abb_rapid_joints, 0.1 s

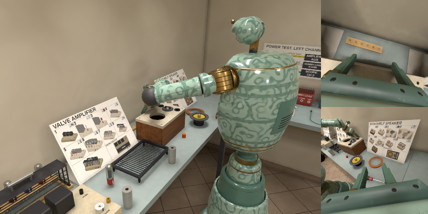R joints -4 50 32 107 -99 97 -87, 409 -382 266, 46 77 -43, 86 -51 1, 40. L joints 74 49 -84 104 70 -92 -72, 557 276 140, 49 17 -86, 34 -94 0, 100. Torso joints 359. Base. Camera -531 1053 735, 71 -58 -40, -63 -78 0
T_ROB_R: MoveAbsJ [-4.3,50.1,32.0,107.2,-99.1,97.0,-86.8], vmax, fine, tool0;
T_ROB_R: g_MoveTo 40.3;
T_ROB_L: MoveAbsJ [74.4,49.1,-83.7,104.1,70.3,-91.5,-72.5], vmax, fine, tool0;
T_ROB_L: g_MoveTo 99.6;
Set_torso [358.8];
Set_base [0.0,0.0,0.0];

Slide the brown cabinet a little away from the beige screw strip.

T_ROB_R: MoveAbsJ [-4.4,50.1,32.1,107.3,-99.0,97.0,-86.9], vmax, fine, tool0;
T_ROB_L: MoveAbsJ [74.2,49.1,-83.9,105.5,70.7,-92.4,-71.0], vmax, fine, tool0;
